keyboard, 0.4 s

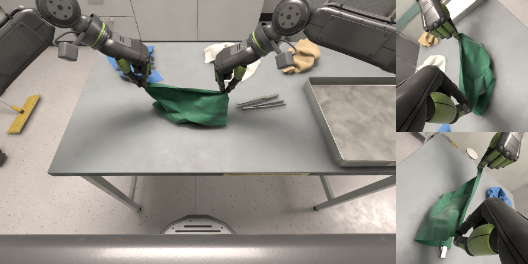R 78 393 387, -1 100 1, -100 -1 9, 0, tips 14 41 125, 17 54 126, 6 45 63, -10 43 56, -22 42 51. L -154 375 390, 1 100 0, -98 1 -18, 0, tips 13 -41 125, 17 -51 126, 7 -45 63, -10 -43 56, -22 -42 51. Base. Head 0 58. Camera 1329, 0 85 53, 100 0 0

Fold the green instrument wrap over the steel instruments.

R> r2 s2 L> r1 s1
